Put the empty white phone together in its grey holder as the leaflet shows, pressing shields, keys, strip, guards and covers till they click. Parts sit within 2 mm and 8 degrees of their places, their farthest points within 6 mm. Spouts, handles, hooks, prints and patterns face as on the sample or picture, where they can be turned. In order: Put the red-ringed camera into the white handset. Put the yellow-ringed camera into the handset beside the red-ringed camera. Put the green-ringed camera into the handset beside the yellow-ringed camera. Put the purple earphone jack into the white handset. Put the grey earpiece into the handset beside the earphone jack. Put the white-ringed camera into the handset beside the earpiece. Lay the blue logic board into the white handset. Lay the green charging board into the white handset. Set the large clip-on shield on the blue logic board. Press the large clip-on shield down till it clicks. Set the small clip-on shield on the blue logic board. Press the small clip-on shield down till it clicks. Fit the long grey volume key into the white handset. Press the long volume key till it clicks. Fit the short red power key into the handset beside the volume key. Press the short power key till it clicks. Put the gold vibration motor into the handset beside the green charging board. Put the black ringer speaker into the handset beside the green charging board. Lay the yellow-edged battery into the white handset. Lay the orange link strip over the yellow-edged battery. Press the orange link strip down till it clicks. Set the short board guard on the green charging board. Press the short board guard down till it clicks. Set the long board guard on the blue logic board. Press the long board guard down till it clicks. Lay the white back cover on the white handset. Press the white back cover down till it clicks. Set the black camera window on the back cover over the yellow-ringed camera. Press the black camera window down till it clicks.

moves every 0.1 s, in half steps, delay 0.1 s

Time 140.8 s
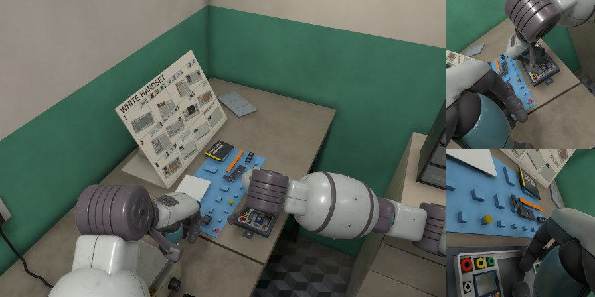C541 R532691415537591518468494595007t524537633i527575636m509555581e631672376 L481654355500600501455501411030t521467653i530417655m506417654e463650233

Rm500499501
Rt500499500i500501500
Ri499503500m500500504
Rt500501500m500500507
Rt500501500m500500508
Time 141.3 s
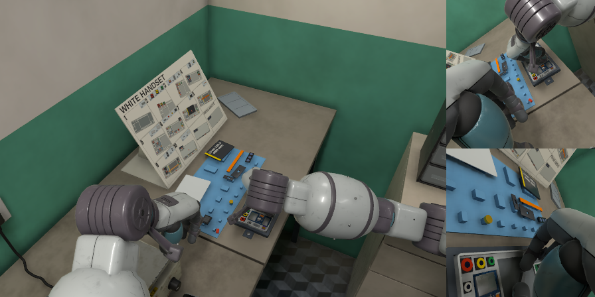C541 R532691415537591518468494595009t524537633i526577635m509554584e631672376 L481654355500600501455501411030t521467653i530417655m506417654e463650233

Rm500500507
hold
hold
R500498500
Rm499500501
R500496500
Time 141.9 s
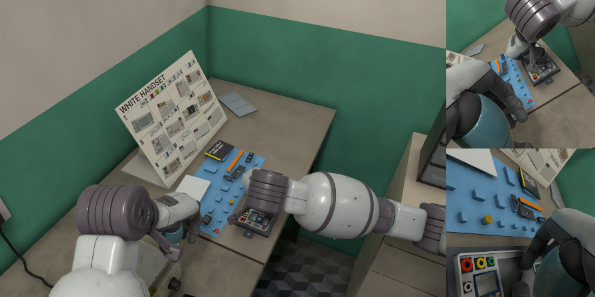C541 R532691415537591518468494595008t524537633i526579635m509554592e631672376 L481654355500600500455501411030t521467653i530417655m506417654e463650233

R500496500
R500496500
R500496500
R500496502
R500496502t500502500i500498500
